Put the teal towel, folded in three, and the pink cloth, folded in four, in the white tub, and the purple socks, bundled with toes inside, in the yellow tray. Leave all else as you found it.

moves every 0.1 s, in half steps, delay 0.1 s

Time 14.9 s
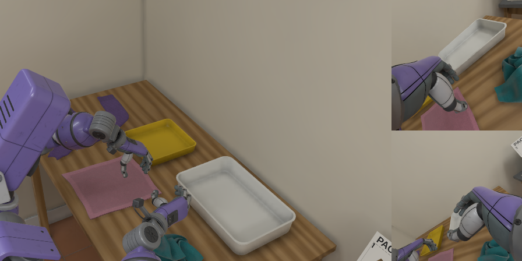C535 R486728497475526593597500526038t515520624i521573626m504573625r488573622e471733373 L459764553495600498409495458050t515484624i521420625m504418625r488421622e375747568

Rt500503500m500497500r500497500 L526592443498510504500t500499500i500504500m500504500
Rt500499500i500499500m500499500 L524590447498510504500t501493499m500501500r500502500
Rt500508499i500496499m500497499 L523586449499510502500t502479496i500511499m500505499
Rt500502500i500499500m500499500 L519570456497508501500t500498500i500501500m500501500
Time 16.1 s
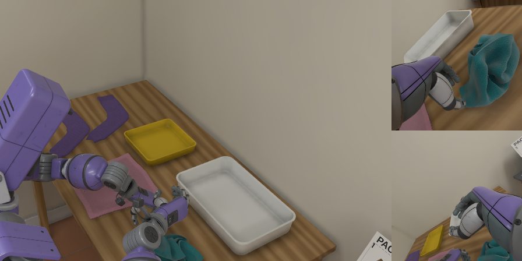C535 R486728497475526593597500526028t515526624i521568625m504568625r488569622e471733373 L467796534492600497405491469042t515481624i521425625m504425625r488424622e380761559

L500536500
L502540501
L500540500
L500530500
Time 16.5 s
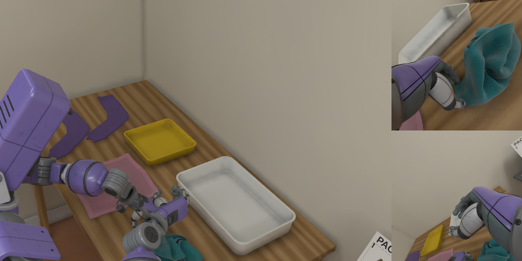C535 R486728497475526593597500526028t515526624i521568625m504568625r488569622e471733373 L467803535492600497405491469042t515481624i521425625m504425625r488424622e378764557

L500520500
L500510500
hold
Lm500499501
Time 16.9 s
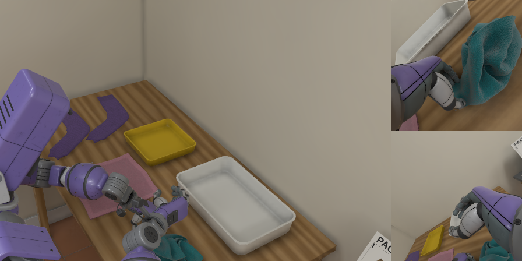C535 R486728497475526593597500526028t515526624i521568625m504568625r488569622e471733373 L467805535493600498405492469041t515481624i521426625m504426625r488424622e378765557

Lt500496500i500502500m500502501r500503500
Lt500494500i500505500m500504500r500505500
Lm500505500r500505500
Lt500495500i500505500m500505500r500505500
Lt500496500i500505500m500504500r500505500
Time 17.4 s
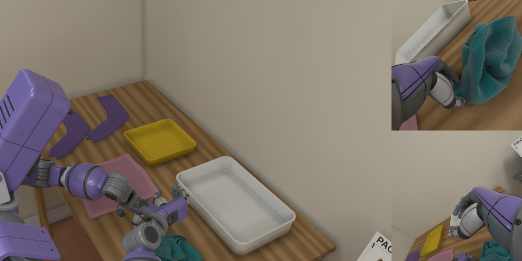C535 R486728497475526593597500526028t515526624i521568625m504568625r488569622e471733373 L467806535493600498405492469031t515476624i521429625m504430625r488430622e378765557

Lt500496500i500505500m500504500r500505500
Lt500496500i500505500m500505500r500505500
Lt500496500i500505500r500505500
Lt500495500i500505500m500504500r500505500
